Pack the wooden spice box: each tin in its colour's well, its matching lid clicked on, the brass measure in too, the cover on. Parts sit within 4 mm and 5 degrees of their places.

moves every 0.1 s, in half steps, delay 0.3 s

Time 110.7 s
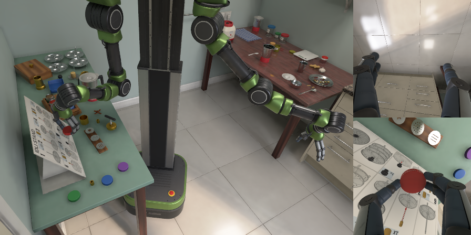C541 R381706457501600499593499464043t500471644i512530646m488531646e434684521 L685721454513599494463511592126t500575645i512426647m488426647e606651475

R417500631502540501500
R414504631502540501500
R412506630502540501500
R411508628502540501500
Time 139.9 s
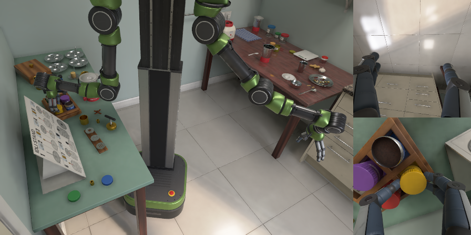C541 R334735529500600497511497401042t500471644i512530646m488530646e421685511 L686722454513599494463511592126t500575645i512426647m488426647e605651475

R499472502
R502480501
hold
hold
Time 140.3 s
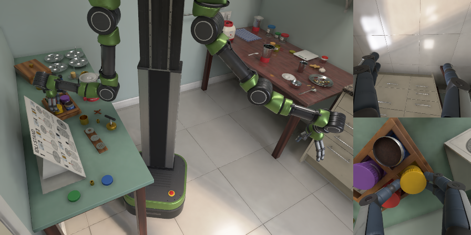C541 R334734529501600497511497401042t500471644i512530646m488531646e421685511 L685721454513599494463511592126t500575645i512426647m488426647e605651475

hold
hold
hold
R499508502
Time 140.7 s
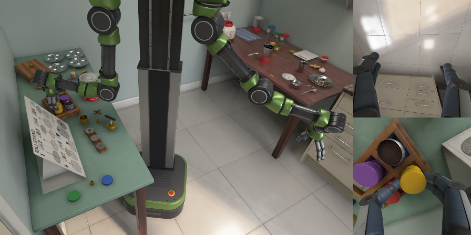C541 R335731529501600497511497401042t500471644i512530646m488531646e421685511 L685722454513599494463511592126t500575645i512426647m488426647e606651475

R499516502
R499522502
R498524503
R498518503
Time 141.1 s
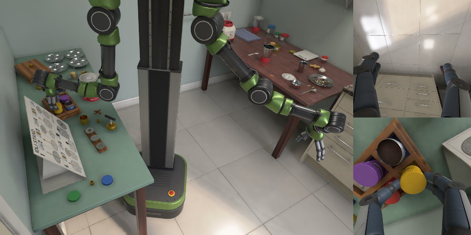C541 R335732529501600497511497401042t500471644i512530646m488531646e421685511 L685721454513599494463511592126t500575645i512426647m488426647e606651475

hold
hold
hold
Rt500513497i500488498m500488498
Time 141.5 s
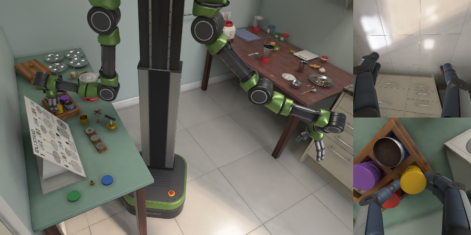C541 R335735529501600497511497401042t500471644i512530646m488531646e421685511 L685721454513599494463511592126t500575645i512426647m488426647e606651475

R497504500t500501500i500499500m500499500
Rt500499500i500501500m500501500
Rt500498500i500503500m500503500
Rt500497500i500504500m500504500
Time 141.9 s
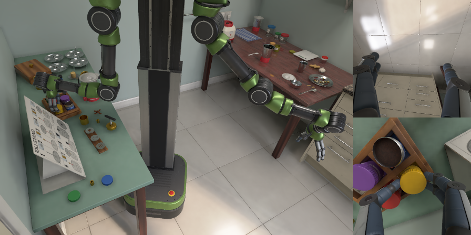C541 R335735529501600497511497401043t500470644i512530647m488531646e421685511 L685722454513599494463511592126t500575645i512426647m488426647e606651475

Rt500494500i500506500m500506500
Rt500493500m500504500
Rt500495501
Rm500501500
hold
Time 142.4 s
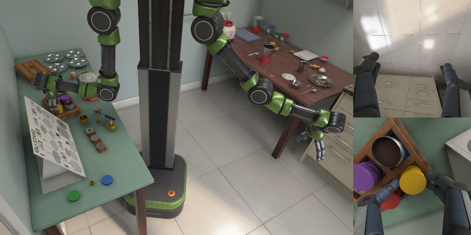C541 R334735529501600497511497401052t500466645i512535647m488535646e421685511 L685721454513599494463511592126t500575645i512426647m488426647e606651475

R499486502
R499458502500498500500
R505430491500490500500
R514408473500476500500
R530410447500462500500
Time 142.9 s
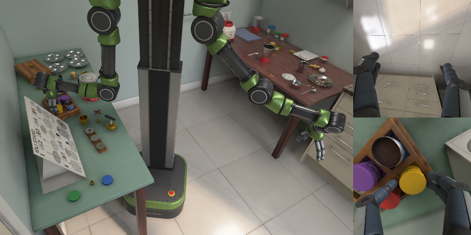C541 R335735529501600497511497401059t500461646i512538647m488537646e421685511 L685721454513599494463511592126t500575645i512426647m488426647e606651475

R542422421500454500500
R556442401500452500500
R564462390501452498500
R569476384500454500500
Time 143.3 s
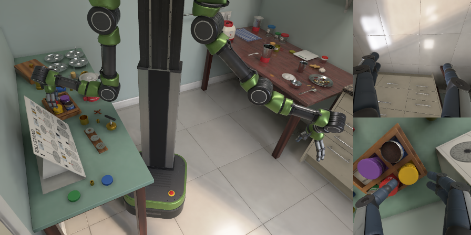C541 R336723526501600498521498402060t500461646i512538647m488537646e423685511 L685721454513599494463511592126t500575645i512426647m488426647e606651475

R572486381498454499500
R575494380498456499500
R579500381498458499500
R581506383498460499500
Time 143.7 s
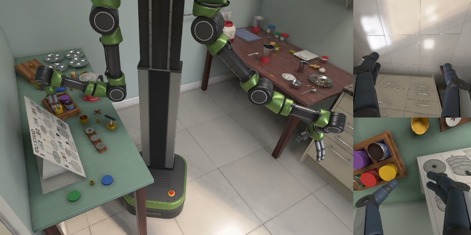C541 R346715509501600499546499411060t500461646i512538647m488538646e433685512 L685722454513599494463511592126t500575645i512426647m488426647e606651475

R582508384498462499500
R584512385498462499500
R585514386498464499500
R587516388498464499500
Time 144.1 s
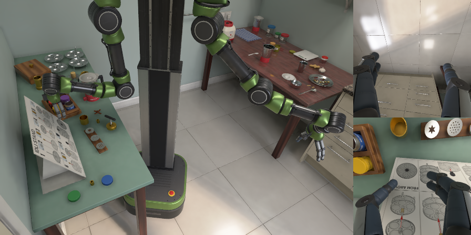C541 R358714489501600500566499425060t500461646i512538647m488538646e439684518 L685721454513599494463511592126t500575645i512426647m488426647e606651475

R587518388498466499500
R588520389497466498500
R588520389497468498500
R590522390498468499500
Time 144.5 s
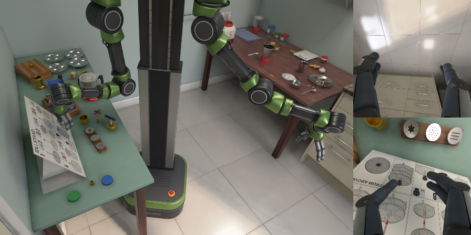C541 R372715471501600501580500440060t500461646i512538647m488538646e438684523 L685722454513599494463511592126t500575645i512426647m488426647e606651475

R590522390497468500500
R590524390497470500500
R588524389498470499500
R587526388498472499500
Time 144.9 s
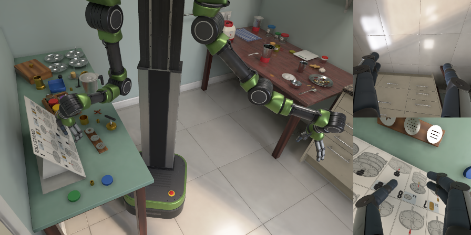C541 R386718453501600501590499456060t500461646i512538647m488538646e433684522 L685721454513599494463511592126t500575645i512426647m488426647e606651475

R584526385498474499500
R578528383498476499500
R573528379498478499500
R556530376498482499500
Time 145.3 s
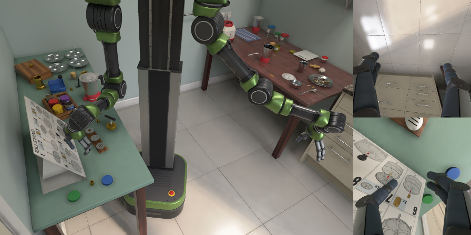C541 R400722435500600501596500471060t500461646i512538647m488538646e429685513 L685721454513599494463511592126t500575645i512426647m488426647e606651475

R531530371
R493530377497500500500
R452528390497512500500
R426530416497518500500
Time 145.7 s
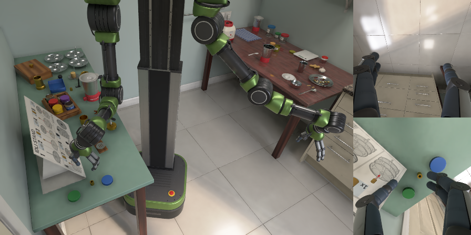C541 R412727415500600501599500484060t500461646i512538647m488538646e428684498 L685722454513599494463511592126t500575645i512426647m488426647e605651475

R420534447497518500500
R438532471497514500500
R463522491
hold
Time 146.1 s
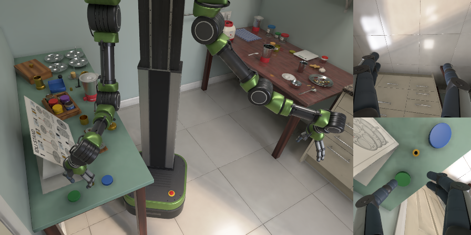C541 R408732397500600500598500481060t500461646i512538647m488538646e427680480 L685722454513599494463511592126t500575645i512426647m488426647e605651475

hold
R497500500500500500500
hold
hold
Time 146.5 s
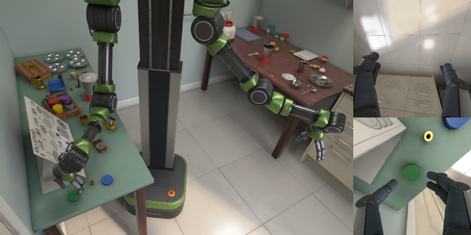C541 R400736393500600500597500475060t500461646i512538647m488538646e425678475 L685721454513599494463511592126t500575645i512426647m488426647e605651475

R496516502
R496534502
R496552502
R496558502
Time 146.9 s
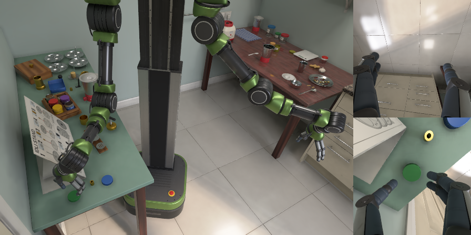C541 R400736393500600500597500475060t500461646i512538647m488538646e425678475 L685722454513599494463511592126t500575645i512426647m488426647e606651475

R496554502
R496544502500500500500
R498528503
hold
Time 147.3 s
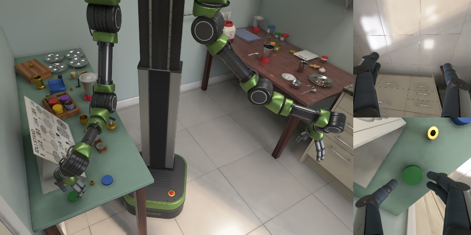C541 R400743393500600500597500475060t500461646i512538647m488538646e425677474 L685722454513599494463511592126t500575645i512426647m488426647e605651475

hold
R499500502
hold
hold
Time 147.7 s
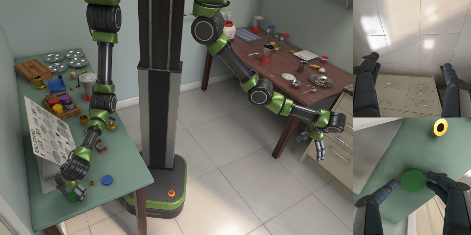C541 R399749393500600500597500475060t500461646i512538647m488538646e425677473 L685722454513599494463511592126t500575645i512426647m488426647e605651475

Rt500508500i500492500m500492500
Rt500512500i500488500m500488500
Rt500505500i500496500m500497500
Rt500507498i500495499m500495499
Rt500517495i500488497m500487497
Rt500526490i500479494m500479494
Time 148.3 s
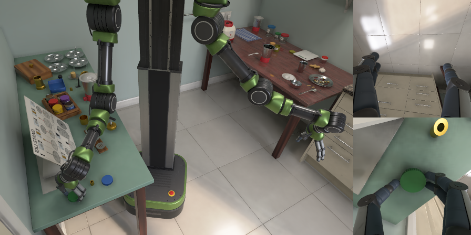C541 R399749393500600500597500475048t500467646i512532647m488532647e425677473 L685722454513599494463511592126t500575645i512426647m488426647e605651475

R499482502500498500500t500526491i500478494m500478494
R500454503500494500500t500526491i500477494m500476494
R503416502500484500500m500476493
R509384507500474500500
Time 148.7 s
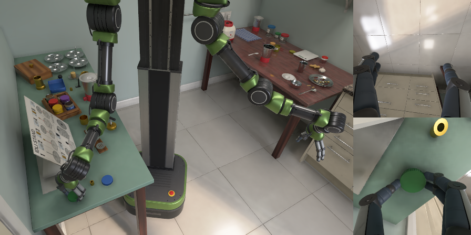C541 R399749393500600500597500475043t500470644i512531646m488531646e425677473 L685722454513599494463511592126t500575645i512426647m488426647e605651475

R522368515500464500500
R539368531500458500500
R548392559500462500500
R548430594
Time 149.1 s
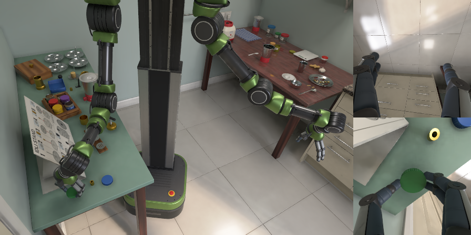C541 R400739393500600500598500482043t500471644i512531646m488531646e425678476 L685722454513599494463511592126t500575645i512426647m488426647e605651475

R527466624501494498500
R499488640501510498500
R466494642501524498500
R443492639501532498500
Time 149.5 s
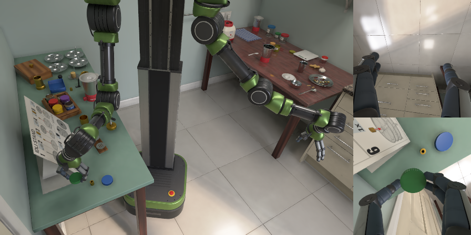C541 R407720400500600499600500502043t500471644i512531646m488531646e427681485 L685722454513599494463511592126t500575645i512426647m488426647e606651475

R429486635500536500500
R421482631502536501500
R416480628502538501500
R415480626503538500500
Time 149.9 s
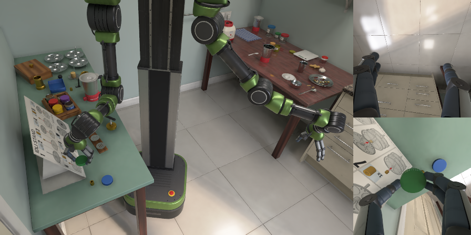C541 R405718422500600499600500493043t500471644i512531646m488531646e428685504 L685721455513599494463511592126t500575645i512426647m488426647e605651475

R412480624503540500500
R410480623502540501500
R409480621502540501500
R406482622502540501500
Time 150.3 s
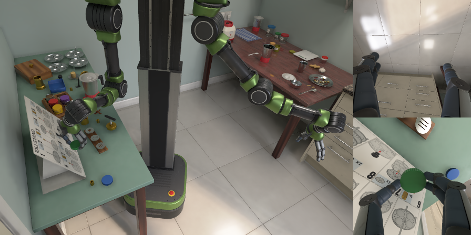C541 R392715442500600499596499473043t500471644i512531646m488531646e430685518 L685721454513599494463511592126t500575645i512426647m488426647e606651475

R404482621502540501500
R404484621502540501500
R404486621502540501500
R404488621502540501500
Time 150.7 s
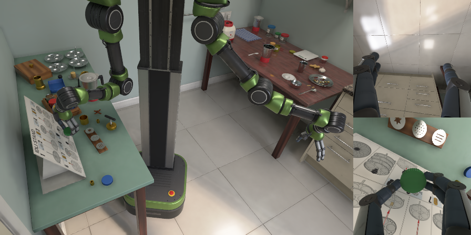C541 R378712462501600500588499452043t500471644i512531646m488531646e436684523 L685721454513599494463511592126t500575645i512426647m488426647e606651475

R404490623502540501500
R404492623502540501500
R404494623502540501500
R404498623502540501500
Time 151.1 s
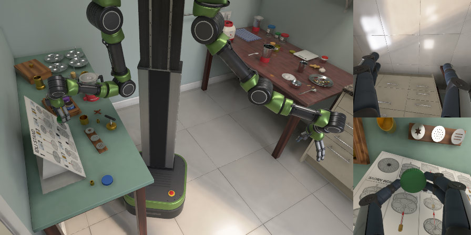C541 R364710481501600499575499434043t500471644i512531646m488531646e439684520 L685722454513599494463511592126t500575645i512426647m488426647e606651475

R405502626503542502500
R406506627502542501500
R408510629502542501500t500525492i500476493
R409512627502542501500
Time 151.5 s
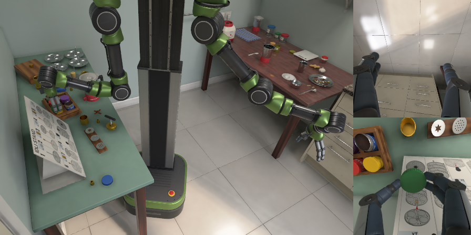C541 R350709500501600499559499419043t500471644i512531646m488531646e434685513 L685721454513599494463511592126t500575645i512426647m488426647e606651475

R409516627502542501500
R411520628503544500500
R412526627503546500500
R416532625502548501500
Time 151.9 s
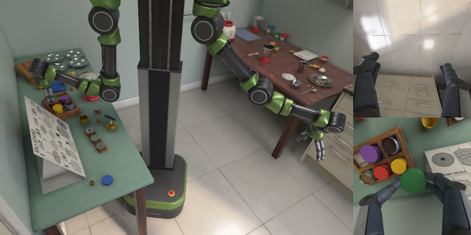C541 R336710520500600499539499408043t500471644i512531646m488531646e422685511 L685721454513599494463511592126t500575645i512426647m488426647e606651475

R422538617502550501500
R433542603502552501500
R448542581502548501500
R466538555502542501500
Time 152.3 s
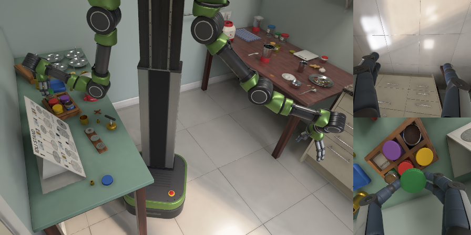C541 R322714540501600499514499401043t500471644i512531646m488531646e406682514 L685721454513599494463511592126t500575645i512426647m488426647e606651475

R481530531502530501500
hold
hold
R499502502500502500500
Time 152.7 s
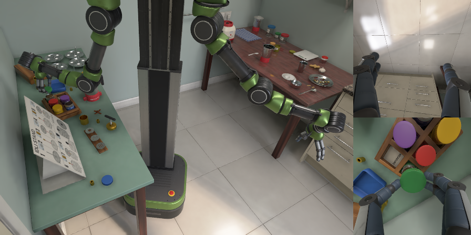C541 R314720554500600499488499401043t500471644i512531646m488531646e394678519 L685721455513599494463511592126t500575645i512426647m488426647e606651475

hold
hold
R498526503
R498550506497500500500
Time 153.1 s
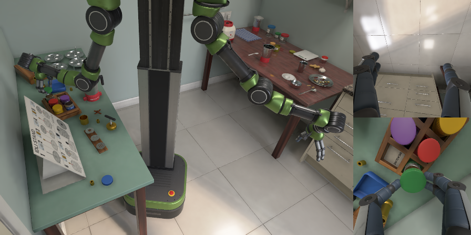C541 R313722556500600500480500402043t500471644i512531646m488531646e392677520 L685721454513599494463511592126t500575645i512426647m488426647e606651475

R499564504
R500560503
R499542502
R499522502499500502500
hold
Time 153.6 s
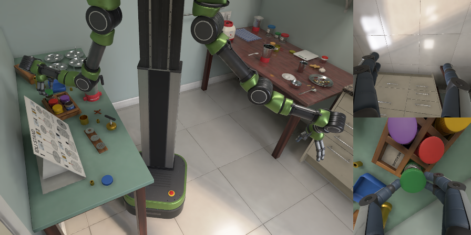C541 R312728557500600499480499402043t500471644i512531646m488531646e392677520 L685721454513599494463511592126t500575645i512426647m488426647e606651475

hold
hold
R499510502
R499520502
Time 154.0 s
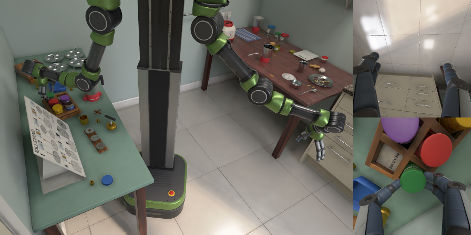C541 R312733557500600498480498402043t500471644i512531646m488531646e393678520 L685721454513599494463511592126t500575645i512426647m488426647e606651475

R499528502
R500528500
R500526500
R500522500t500524493m500476493
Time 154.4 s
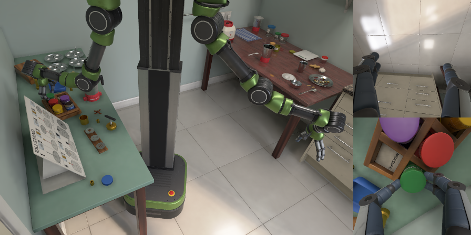C541 R312735557499600498480498402043t500471644i512531646m488531646e393678520 L685721454513599494463511592126t500575645i512426647m488426647e606651475

R499510502t500526491i500478495m500478495
R500496500
R499482502
R500472500
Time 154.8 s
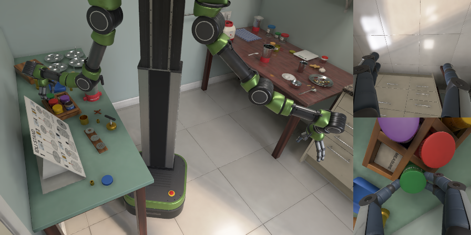C541 R312735556498600498480498402042t500470644i512530646m488530646e392677520 L686722454513599494463511592126t500575645i512426647m488426647e606651475

R500472500
R502480501
R502492501
hold
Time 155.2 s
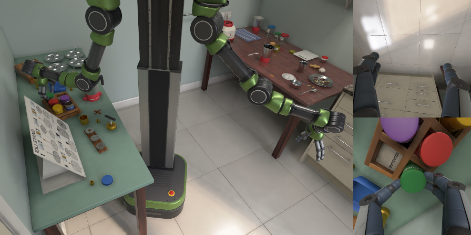C541 R312733557499600498480498402043t500471644i512531647m488531647e393678520 L685721454513599494463511592126t500575645i512426647m488426647e606651475

hold
hold
R499508502
R499514502
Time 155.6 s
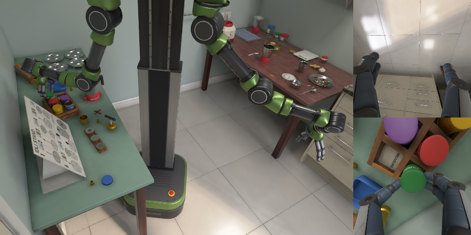C541 R313731556499600498480498402043t500471644i512531647m488531647e393678520 L685721454513599494463511592126t500575645i512426647m488426647e606651475

R499522502
R499522502
R496518502
hold
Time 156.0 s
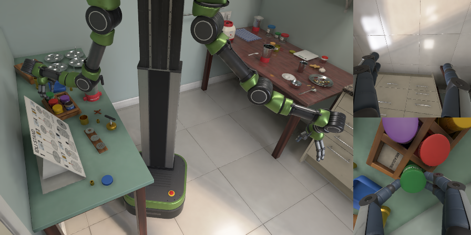C541 R312732556499600498480498402043t500471644i512531647m488531647e393678520 L685721455513599494463511592126t500575645i512426647m488426647e606651475

R499504502
hold
hold
Rt500513497i500488498m500488498
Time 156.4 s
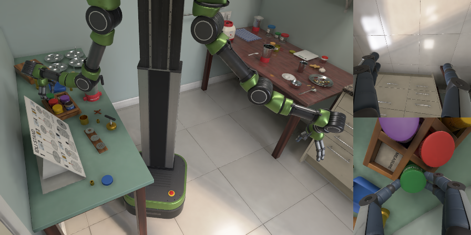C541 R312735557499600498480498402043t500471644i512531647m488531647e392677520 L685721454513599494463511592126t500575645i512426647m488426647e606651475

Rt500500499i500499500m500499500
Rt500499500i500501500m500501500
Rt500498500i500503500m500503500
Rt500498500i500504500m500504500
Rt500494501i500506500m500506500
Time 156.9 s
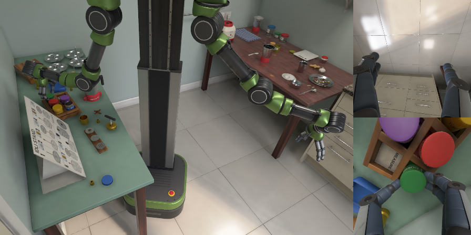C541 R312735557499600498480498402044t500469644i512531647m488531647e392677520 L685721454513599494463511592126t500575645i512426647m488426647e606651475

Rt500493501
Rt500495501i500503500m500503500
hold
hold
R500486500
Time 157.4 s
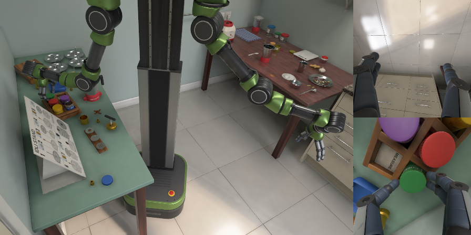C541 R312735557499600498480498402057t500463645i512537647m488537647e392677520 L685721455513599494463511592126t500575645i512426647m488426647e606651475

R501460498500496500500
R512438482500488500500
R530432455500472500500
R554438425500460500500
R572450404501452498500
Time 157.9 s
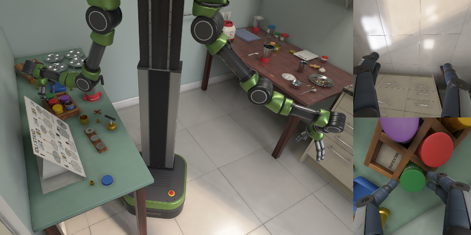C541 R312733556499600498480498402059t500461645i512538647m488538647e393678520 L685721455513599494463511592126t500575645i512426647m488426647e606651475

R579456391501450498500
R582462387500450497500
R582468384498450499500
R582472384498450499500
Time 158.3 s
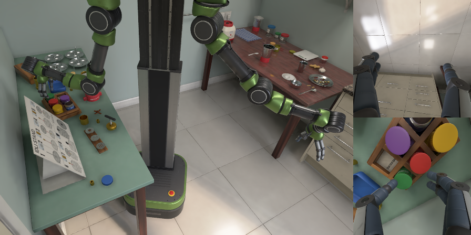C541 R319723547499600499498499400060t500461645i512538647m488538647e402681516 L685721455513599494463511592126t500575645i512426647m488426647e606651475

R581474383498450499500
R581474383498450499500
R580476380498450499500
R580478380498448499500
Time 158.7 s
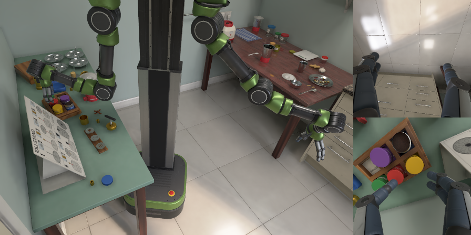C541 R332717528500600499526499403060t500461645i512538647m488538647e419685511 L685721454513599494463511592126t500575645i512426647m488426647e606651475

R579480379498448499500
R576484379498448499500
R575486380498450499500
R575488380498450499500
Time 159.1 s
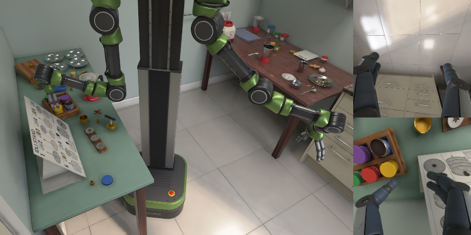C541 R345713508500600500551500414060t500461645i512538647m488538647e433685512 L685722454513599494463511592126t500575645i512426647m488426647e606651475

R575492383498450499500
R575494383498448499500
R577500387498448499500
R578504389498448499500
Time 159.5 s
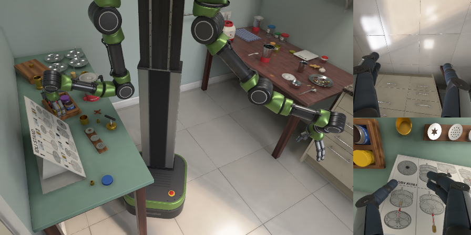C541 R357710489500600500573500432060t500461645i512538647m488538647e439684517 L685722454513599494463511592126t500575645i512426647m488426647e606651475

R579508391498450499500
R582512394497450498500
R585516396497450498500
R588520399497448498500
